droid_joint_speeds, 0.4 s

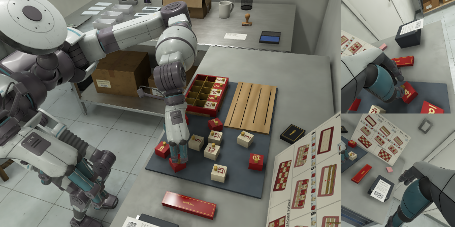R joints 142 81 -65 120 -91 95 -142, 591 -416 282, -1 0 -100, 100 0 -1, 119, tips 21 -14 152, 30 130 154, 6 130 155. L joints 139 31 -94 108 87 -55 24, 702 -104 83, 0 1 -100, -54 84 1, 14, tips 22 -40 153, 34 -75 155, 9 -75 154. Torso joints 270. Base. Camera 957 -644 765, -33 69 -65, 93 36 -9

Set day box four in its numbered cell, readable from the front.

[0.00, 0.00, 0.00, 0.00, 0.00, 0.00, 0.00, 0.00, 0.000, 0.000, 0.000, 0.000, 0.000, 0.000, 0.000, 0.000, 0.000, -0.06, 0.01, -0.02, 0.01, -0.06, 0.04, 0.02, 0.87, 0.000, 0.000, 0.000, 0.000, 0.000, 0.000, 0.000, 0.000, 0.000, 0.000, 0.000, 0.000, 0.000]
